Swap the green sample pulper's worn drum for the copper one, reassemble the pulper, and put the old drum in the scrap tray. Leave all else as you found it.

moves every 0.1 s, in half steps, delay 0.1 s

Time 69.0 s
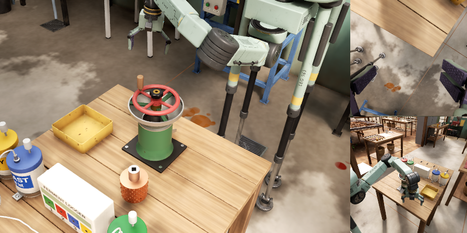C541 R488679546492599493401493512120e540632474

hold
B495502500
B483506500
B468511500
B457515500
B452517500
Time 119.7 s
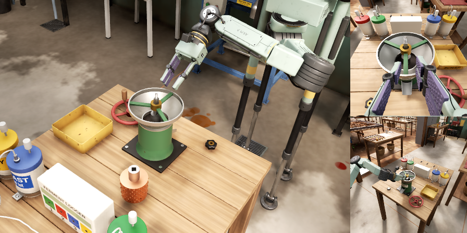C541 R510668483451557434420500560030e610643467

hold
hold
hold
R490512485
R480524472
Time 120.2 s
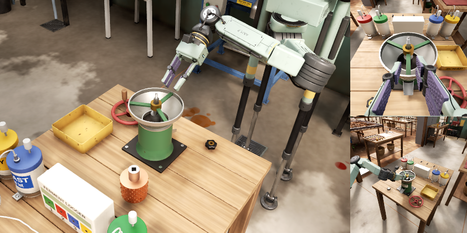C541 R510668482452557434419500559030e610643467

R477530466
R478528468
R482522475
R488514484
R493508490
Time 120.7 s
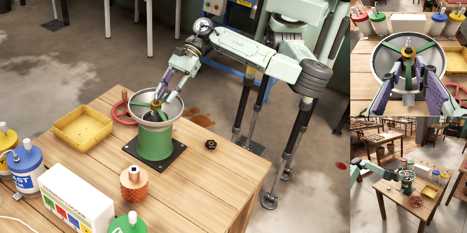C541 R504675474452558434419500559030e610647466

hold
hold
R501500502500500500470
hold
hold
hold
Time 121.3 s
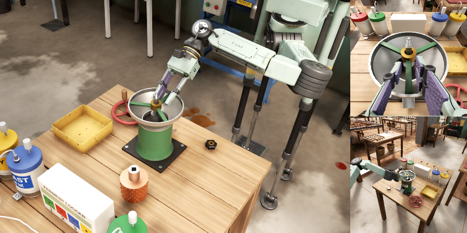C541 R504676473452557434419500559026e610648466

hold
hold
hold
hold
hold
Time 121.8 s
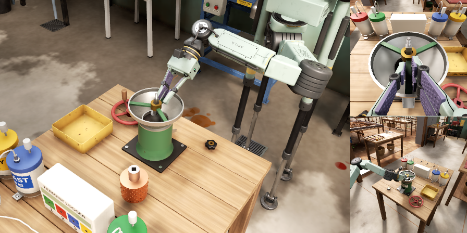C541 R504676473452557434419500559012e610648466

hold
R500490500494500505500
R499474498488500508500
R500440500490500507500
R500410500e506454513
R500396500
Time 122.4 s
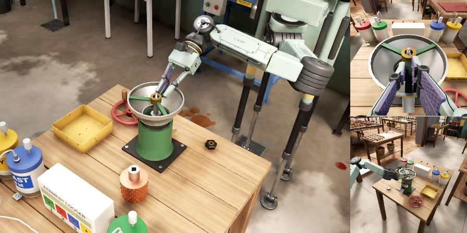C541 R504667473450552431419500559012e610645466

R502394499
R506394493
R514406482
R533438458496498502500
R554474432496496502500
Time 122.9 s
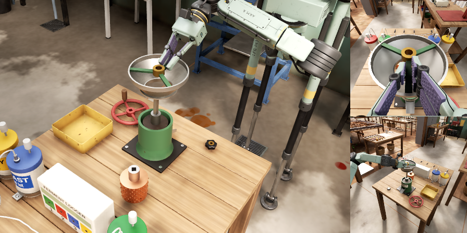C541 R506641470450552431419500559012e612633470

R564498421498496501500
R569502416500496500500
R566512420498494501500
R563522423498494501500
R559544430498494501500
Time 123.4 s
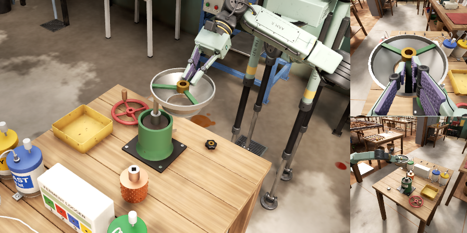C541 R523642449452551429417500556012e632640469

R552562437498494501500
R538580453500494500500
R527590467500494500500
R517598481500494500500
R511600490500496500500
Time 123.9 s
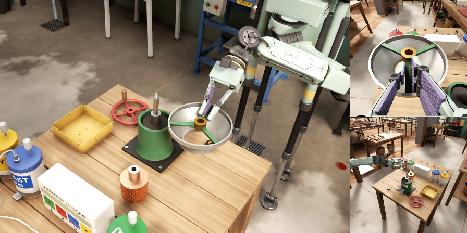C541 R534662435456551426414500551012e646655470

R505602496500496500500
R502600499500496500500
R501600502500496500500
R501600502500496500500
R501584502
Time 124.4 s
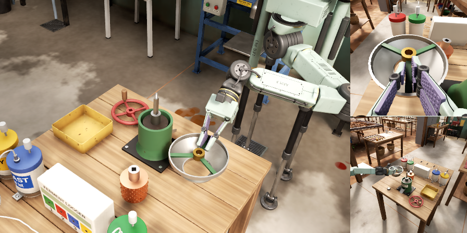C541 R535690434459551424412500548012e649671470

R501562502500498500500
R501534502
hold
hold
hold
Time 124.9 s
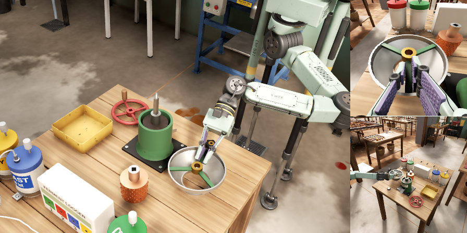C541 R535702435460551424412500547012e649680471

hold
hold
R500496500
Re502488499
hold
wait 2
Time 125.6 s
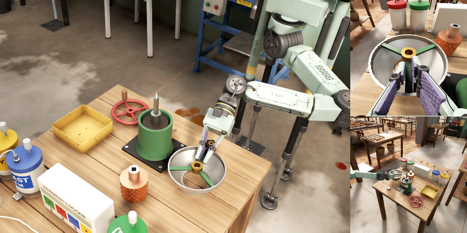C541 R535701434460551424412500547012e649678471

R501514502499500503500
R502528504500500504500
R502530504
R503522501
R502512499504500498500
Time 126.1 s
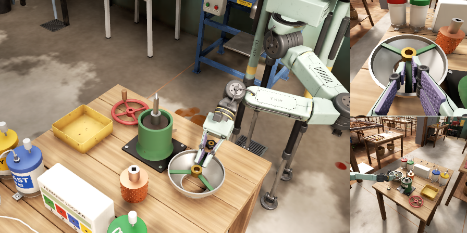C541 R535707435459551424412498547012e650682472

R500504500509500496500
R500502500513500494500
R500502500514500493500
R500500500511500495500
hold
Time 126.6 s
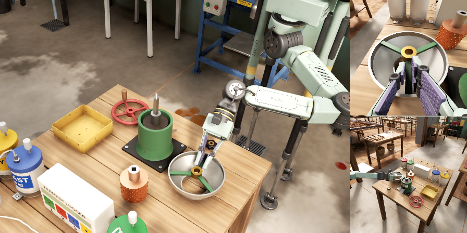C541 R535708435461559429412498547012e649680471

hold
R500502500500500500518
hold
hold
hold
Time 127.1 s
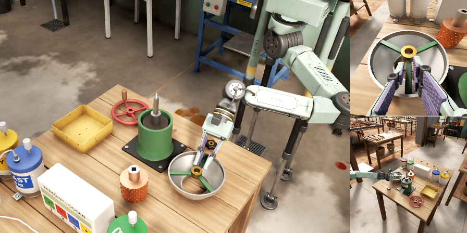C541 R535708435462560430412498547020e648680471

hold
hold
R501496502
R505480511
R509460524
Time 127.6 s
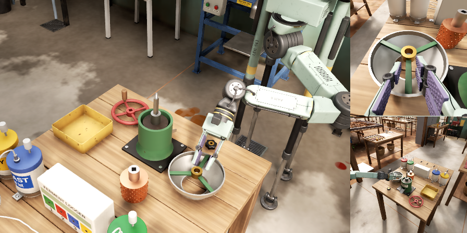C541 R535707435462560430412498547030e648680471

R505444533500506500500
R494438538498512501500
R474428548498522501500
R454424557496530502521e488456493
R441434566496536502500
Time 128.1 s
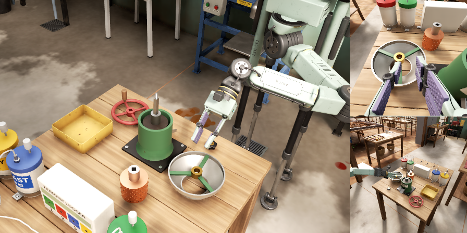C541 R533691446453559434418498557030e649673470

R434448576496538502500
R430464580496538502500
R430476580496536502500
R439486571496532502500
R452492556496524502500
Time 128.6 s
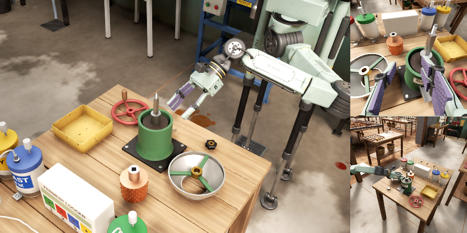C541 R515679467433556452442500581051e640666467

R474496530499514503500
R492498511
hold
hold
hold
hold
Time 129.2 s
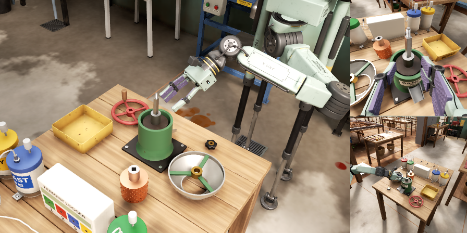C541 R510679472428555457449500586051e635666466

R500502500
hold
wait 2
R483514488
R467526478
R459532475e469510495
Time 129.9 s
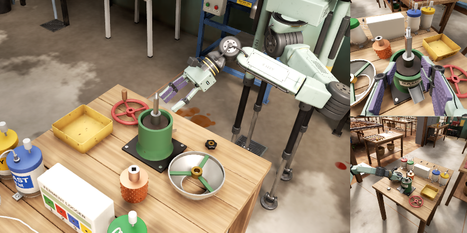C541 R509680472428555457449500586051e635667466

R460530477e470508497
R468524480
R481516487
R490510494
hold
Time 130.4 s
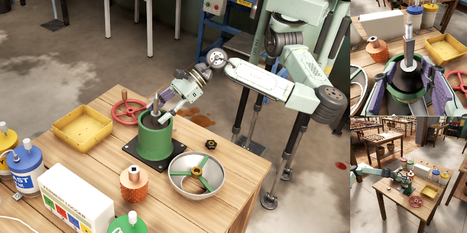C541 R500687466428555457449500586051e628670465

hold
R500500500500500500460
R500500500500500500460
R500500500500500500460
R500500500500500500460
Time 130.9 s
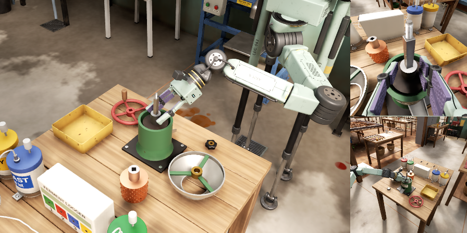C541 R499687466428555457449500586040e628670464

R500500500500500500464
hold
hold
hold
R500472500
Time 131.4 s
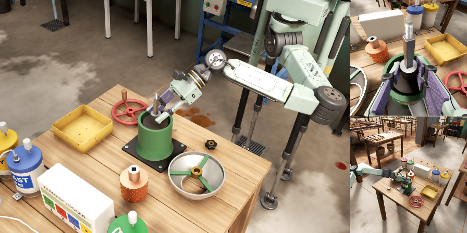C541 R499687466428555457449500586031e628670464

R500440500
R500408500
R501392502
R502384499
R500388500
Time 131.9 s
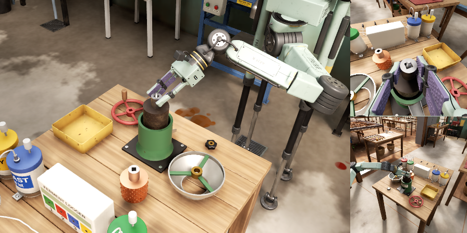C541 R499664466429556458449500586031e625657465

R500388500
R500388500
R500386500
R496394502
R475412508498502501500
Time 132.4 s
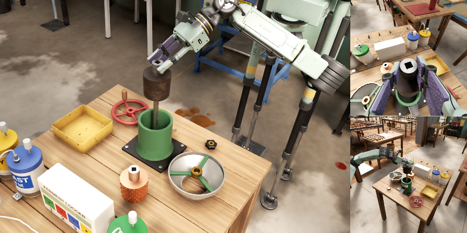C541 R499637466429556458449500586031e621644467

R447438514498504501500
R421472520499506503500
R409500523499506503500
R402512527500506500500
R401514529500506500500
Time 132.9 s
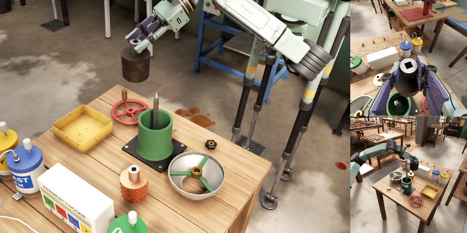C541 R478628471427556462453500588031e601634471

R403516529499508503500
R402522527499508503500
R406532525500508500500
R413544526500508500500
R423560524498510501500
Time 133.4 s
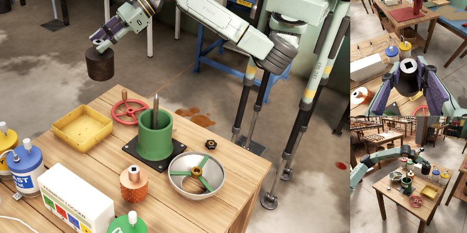C541 R455634478425556466459500591031e583634476

R433574518499510503500
R451584512501510502500
R463594511500510500500
R477600509500508500500
R489604505500508500500
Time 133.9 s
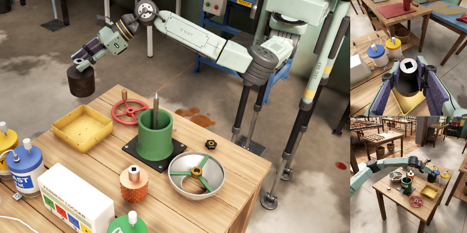C541 R440656482421556473467500594031e572645477

R497600499500508500500
R500598500500508500500
R501584502500506500500
R503562501500504500500
R503532501
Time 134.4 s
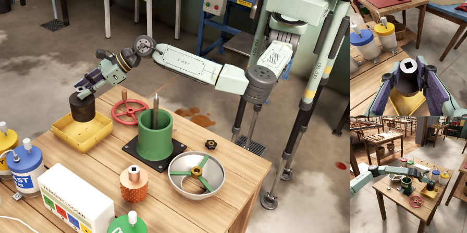C541 R439683482420555478473500596031e575662473

hold
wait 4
R501496502
hold
hold
hold
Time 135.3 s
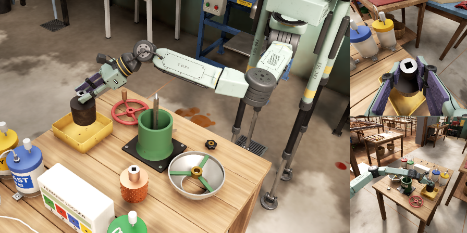C541 R439684482420556478474500596031e575663473

R503522501
R503546501
R500560500500500500500
R500552500
R503538501
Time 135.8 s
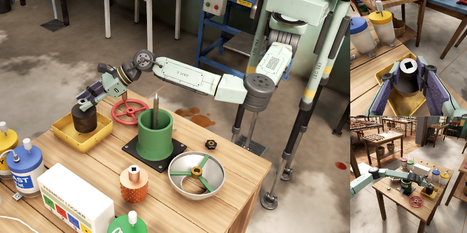C541 R439694482420556478474500596031e575667473

R503524501
hold
R500502500
hold
hold
R500498500500500500519
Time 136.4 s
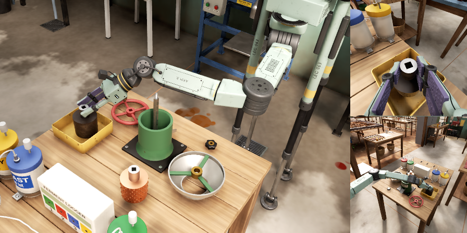C541 R439699482420556478474500596031e575671473

hold
hold
hold
hold
hold
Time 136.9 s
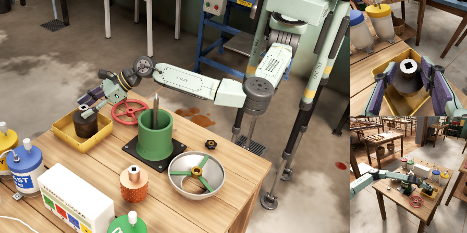C541 R439698482420556478474500596050e575671473

R503498501
R513482505
R526462503
R533448491
R534444473
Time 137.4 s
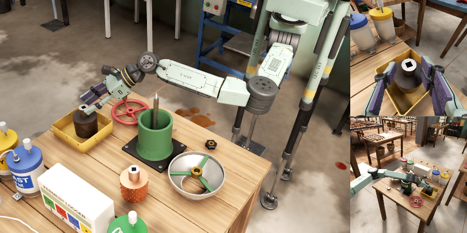C541 R443693483420556478474500596050e578669472

R532446442499498498500
R530444419500498500500e540462487
R528446409500498500500e535466490
R529444407500498500500
R533452411500498500500
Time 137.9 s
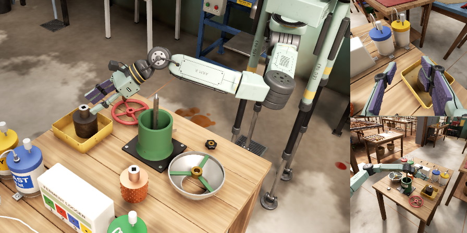C541 R451678464420556477472500596050e587661468

R542464411500496500500
R554478410
R566496415499496503500
R578514421
R580528435500498500500
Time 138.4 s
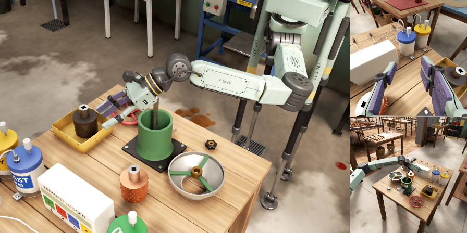C541 R465672440420555474469500595050e600659465

R583542443500496500500
R585550451
R583554456500498500500
R581556461
R570552471500498500500
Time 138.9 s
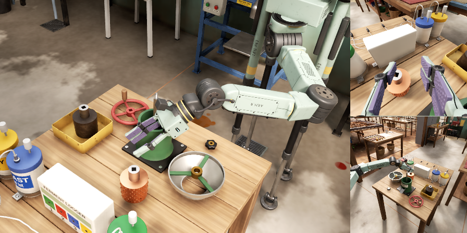C541 R488684426421555472467500594050e620669464

R554542479
R530524488
hold
R498500501
hold
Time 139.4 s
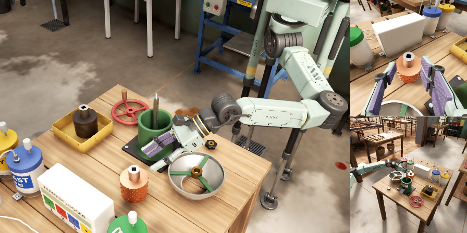C541 R497691422421554472467500594050e631675465

hold
hold
R482514495
R465526488
R456534483
R457532485500498500500
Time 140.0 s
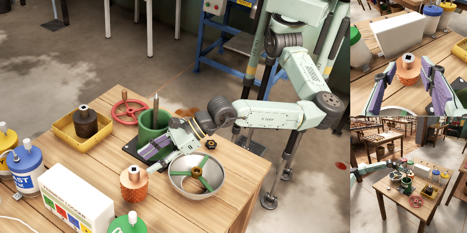C541 R494694421421555472467500594050e627676465

R466524490
R478516491
R488508494
hold
hold
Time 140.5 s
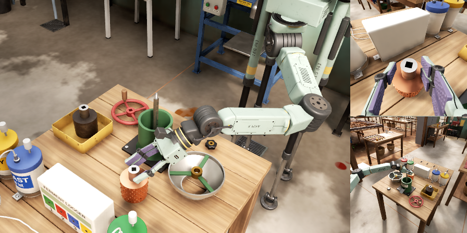C541 R486700418421555472466500594050e619678464

R500500500500500500460
R500500500500500500460
R500500500500500500460
R500498500500500500460
R500498500500500500461
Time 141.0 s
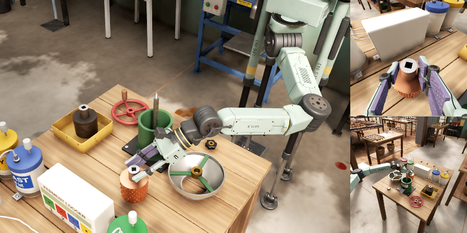C541 R486700418421555471466500594034e619678464

hold
hold
hold
hold
hold
R502476499500498500500
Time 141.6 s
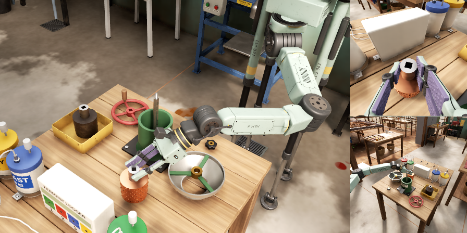C541 R486700418421555471466500594031e619678464

R502448499500494500500
R500414500500488500500
R500396500500482500500
R500386500498478501500
R502388499499478503500
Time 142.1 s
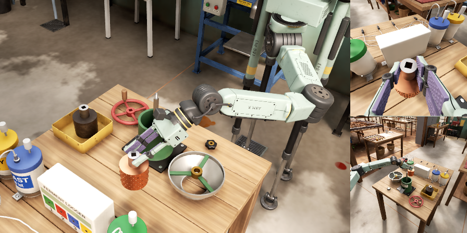C541 R486681418425556463456500590031e617668464

R502388499499478503500
R503388501500478500500
R502388510500476500500
R506390522499474503500
R510394540498472501500
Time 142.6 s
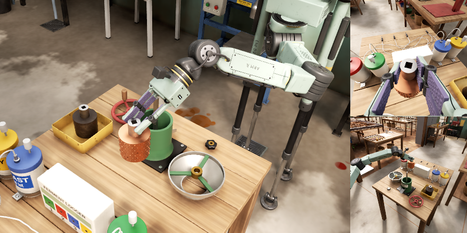C541 R486651419435556448438499578031e611649466

R514408558498470501500
R519432577498470501500e483446519
R523456591500472500500e479472512
R524480602500474500500e471496505
R526496605500476500500e472496507
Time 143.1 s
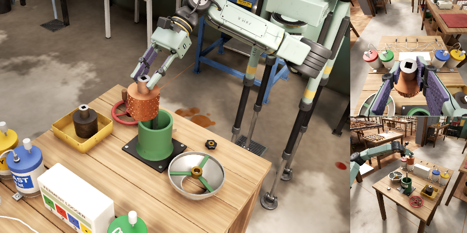C541 R492632441453555431418500557031e604633471

R525504608500478500500
R525506603500480500500
R520516584500484500500
R513526560502488499500
R507522530
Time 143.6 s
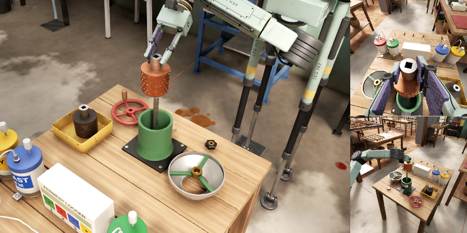C541 R498634464464554424410499543031e599628474

R504508509500498500500
hold
R500500500
hold
hold
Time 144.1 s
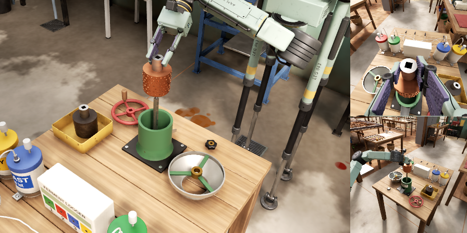C541 R498636467465555424409499541031e597628474

hold
R500500500
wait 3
R500508500
R500520500497502499500
R500526500
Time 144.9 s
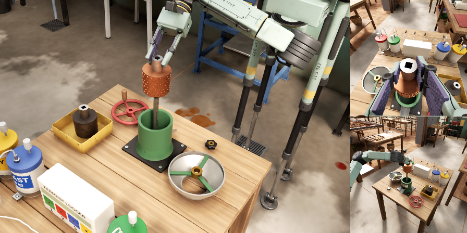C541 R498637466465555424409499541031e597629474

R500526500
R500526500
R501526502
R503524501
R500524500
